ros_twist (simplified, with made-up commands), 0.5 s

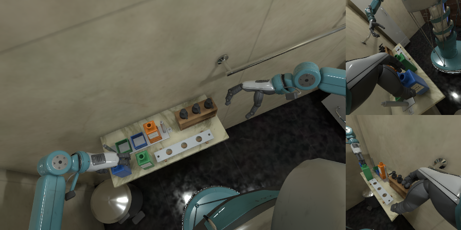R 391 -189 185, -25 59 -77, 92 38 0, 67, tips 15 6 124, 21 88 125, 4 88 125. L 417 290 122, 0 -1 -100, 8 100 -1, 66, tips 15 -6 124, 21 -87 125, 5 -88 125. Base. Camera 192 111 859, 39 -11 -92, -44 -90 -7

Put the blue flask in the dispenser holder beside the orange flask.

right_twist: {linear: {x: 0.000, y: 0.000, z: 0.000}, angular: {x: 0.00, y: 0.00, z: 0.00}}
right_gripper: {position: 0.067}
right_thumb: {thumb_x: 0.000, thumb_y: 0.000, thumb_z: 0.000}
right_index: {index_x: 0.000, index_y: 0.000, index_z: 0.000}
right_middle: {middle_x: 0.000, middle_y: 0.000, middle_z: 0.000}
left_twist: {linear: {x: -0.001, y: 0.000, z: -0.040}, angular: {x: 0.00, y: 0.00, z: 0.00}}
left_gripper: {position: 0.065}
left_thumb: {thumb_x: 0.001, thumb_y: -0.003, thumb_z: 0.001}
left_index: {index_x: 0.000, index_y: 0.002, index_z: 0.000}
left_middle: {middle_x: 0.000, middle_y: 0.003, middle_z: 0.000}
cmd_vel: {linear: {x: 0.000, y: 0.000}, angular: {z: 0.000}}
